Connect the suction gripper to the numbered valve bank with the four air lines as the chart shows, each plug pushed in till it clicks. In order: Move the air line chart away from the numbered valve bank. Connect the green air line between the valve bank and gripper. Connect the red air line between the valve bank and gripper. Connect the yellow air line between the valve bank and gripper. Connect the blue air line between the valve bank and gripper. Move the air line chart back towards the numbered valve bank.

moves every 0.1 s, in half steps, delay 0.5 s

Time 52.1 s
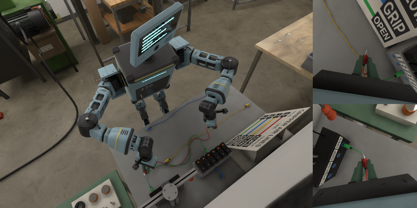C554 R462757314489594467405500532014e397686354 L568755380534594493479500402013e592693447

R544510509500462500500 L447508448497534500500e463502463
R544508509500460500500 L447508445499534499500e461500463
R544508509500460500500 L446508447500534500500e459506464
R542510507500464500500 L448510450499534501500e462510467
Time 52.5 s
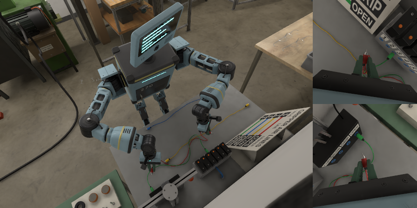C554 R471758316499594465400500504014e400686354 L557756369531594485454501411013e586694439

R544512506500466500500 L453512448499532501500
R541520500501472499500 L464522452500524500500
R537524493500480497500 L478526455497518500500
R530532489499488499500 L490530463497512500500
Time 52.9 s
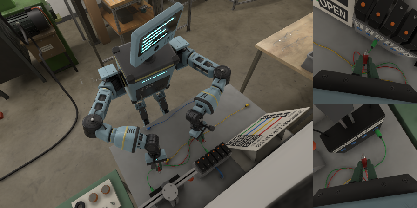C554 R480759317509594467403500474014e404688353 L545758358526594477433500426013e578695431

R525530485 L500530470
R516524488500498500500 L502524479
R509516492 L502516487500500500500
R504508496 L502508496
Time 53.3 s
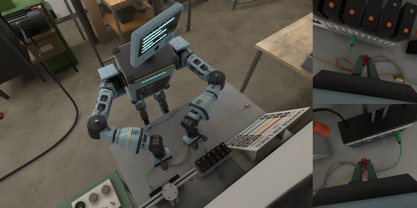C554 R489762318517594470413500451014e408690353 L535761347520594473418501442013e569698424

R501502499
hold
L500500500
hold
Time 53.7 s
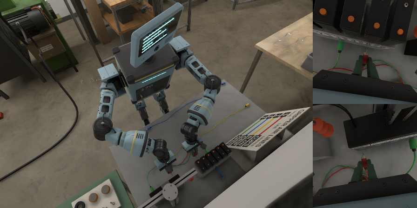C554 R495768316519594471416500446014e414694352 L535767340518594471415500447013e564703421

R500500494503502503500 L504500496501500501500
R502500490504502504500 L510500493503498503500
R503500489 L512500492
R505500490 L509500492
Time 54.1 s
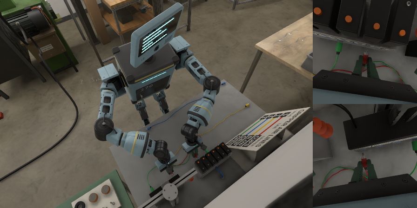C554 R495769315519594471416500446014e415695352 L535768339518594471415500447013e564704421

R505500490 L506500492
R506500492 L506502492
hold
L505502493
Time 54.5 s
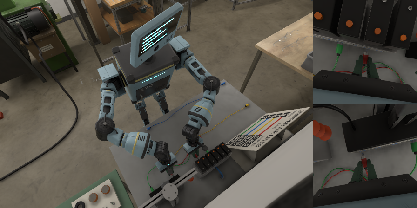C554 R496769314517595473415500447014e416695352 L536768338517594472416500446013e563704420

hold
hold
R506500492 L505500490
R508500488 L508500488
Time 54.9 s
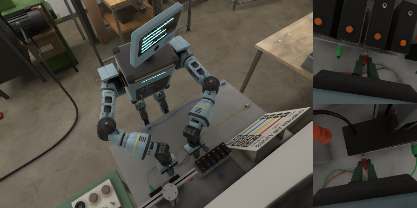C554 R496769312516595473415500447014e418696352 L537768337517595473416500446013e562704420

R509500486 L509500483499500499500
R511500485 L511500482
R511500482 L512500481
hold
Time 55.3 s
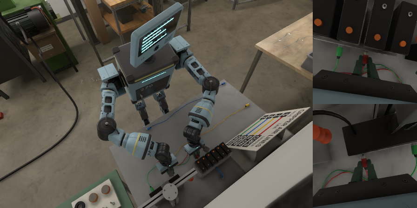C554 R496769312516595473415500447014e418696352 L537768337517595473416500446013e562704420

hold
L509500486
hold
hold
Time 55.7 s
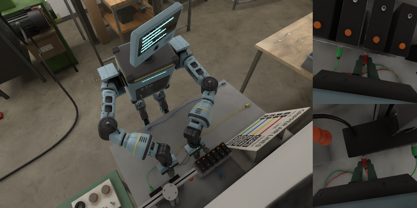C554 R497769312516595474415499447014e420697353 L537768337517595474416501446013e561705419

R505500493 L505500490
R503500497 L503500494
R500500500 L500500497
R499500501 L499500501e503492500
hold
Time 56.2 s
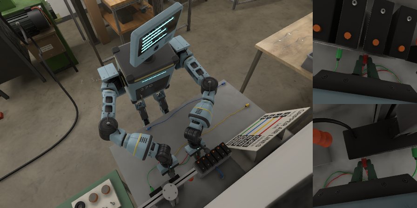C554 R497769311516595473415500447014e420697353 L538768336517595474416501446013e560705419

hold
hold
hold
R499498501500500500512 L499498501500500500512
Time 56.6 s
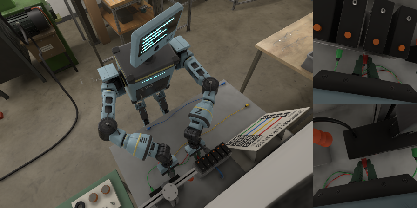C554 R497770311517595473415500447014e419696352 L538768336518595473416500446013e561705419

hold
hold
L500500500
R501500501 L500498500
R500490503 L499488501
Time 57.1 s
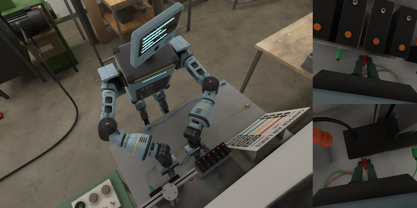C554 R497770311517595472415500447014e419696352 L538768336518594472416500446013e561704419

R497476506 L498474507
R493460510500504500500 L505460517500496500500
R492454515500510500506e493466501 L517454530500490500506
R494464517500518500500 L542466546500482500500
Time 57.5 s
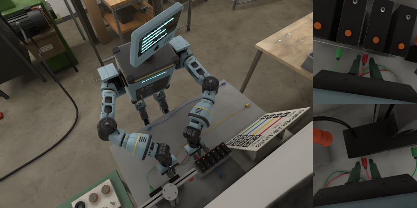C554 R497769311517595472415500447026e419696352 L537767336518594473416500446025e562703420

R495482515500526500500 L564484561501472501500
R495496515500534500500 L581498570501466501500e567486550
R496502517500536500500 L586502573501464499500e566486557
R495504518500536500500 L589504576501464499500e564494561
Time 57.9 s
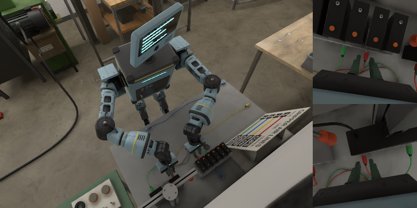C554 R496765312517595472415500448026e417694352 L537762338518594473417500445025e564701421

R495504518499536501500 L587506577500464500500e561498563
R495506518500538503500 L587506577501464499500e555498566
R496504517500538500500 L589502576501464499500e550498566
R496506517500536500500 L589504576503464500500e545498567
